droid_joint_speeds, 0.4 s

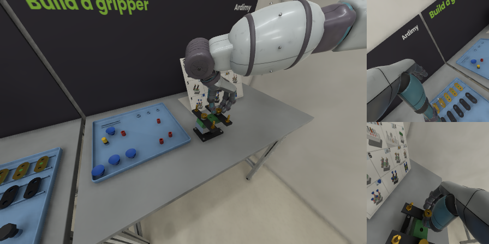R joints 152 48 -118 122 86 -110 151, 624 -284 127, 1 -4 -100, 9 -100 4, 22, tips 20 36 153, 34 78 155, 9 78 155. L joints 45 81 37 116 88 -104 21, 506 548 357, 0 0 -100, -100 0 0, 119, tips 21 14 152, 30 -130 154, 6 -130 154. Torso joints 365. Base. Head -15 42. Camera 238 -21 442, 72 -19 -67, -26 -97 0

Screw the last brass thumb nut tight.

[0.16, 0.45, -0.08, 0.46, -0.82, 0.67, -1.49, 0.75, 0.000, -0.011, -0.002, 0.000, 0.012, 0.000, 0.000, 0.013, 0.001, 0.00, 0.01, 0.00, 0.00, 0.00, 0.01, 0.00, 0.00, 0.000, 0.000, 0.000, 0.000, 0.000, 0.000, 0.000, 0.000, 0.000, -0.001, 0.000, 0.000, 0.000, 0.00, 0.00]
